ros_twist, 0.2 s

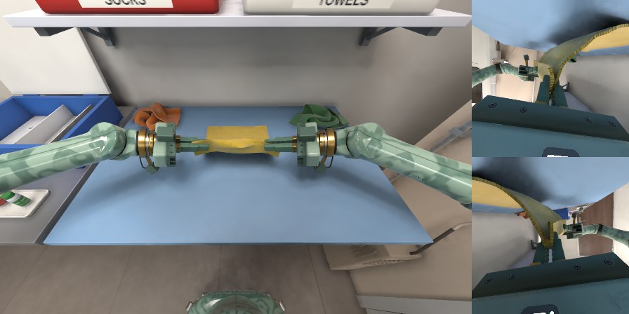R 512 -92 916, 23 93 -28, -97 21 -8, 7. L 511 88 918, 23 -93 -28, 97 22 8, 6. Base. Head 0 50. Camera 206 0 1229, 64 0 -77, 0 -100 0

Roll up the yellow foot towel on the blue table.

right_twist: {linear: {x: -0.028, y: 0.004, z: 0.150}, angular: {x: 0.25, y: -0.39, z: -0.26}}
right_gripper: {position: 0.006}
left_twist: {linear: {x: -0.031, y: 0.004, z: 0.153}, angular: {x: -0.24, y: -0.39, z: 0.26}}
left_gripper: {position: 0.005}
cmd_vel: {linear: {x: 0.000, y: 0.000}, angular: {z: 0.00}}
head: {pan: 0.00, tilt: 0.00}
